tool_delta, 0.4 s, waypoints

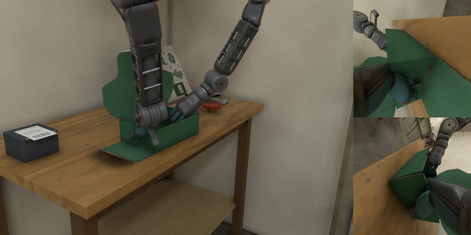R 11 399 1202, -44 81 38, -63 2 -78, 4, tips 12 39 123, 20 57 123, 5 58 124, -12 59 121. L -140 388 1033, -70 58 41, -55 -9 -83, 3, tips 14 -30 124, 24 -48 124, 4 -49 122, -12 -47 121. Base. Camera 419, 0 30 96, 100 -1 0

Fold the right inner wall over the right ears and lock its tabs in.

R498497502501496497496t506523490i500490496m500495498r500497499 L498502492500500500533t501515500i499481501m500482502r500478501 B500500500
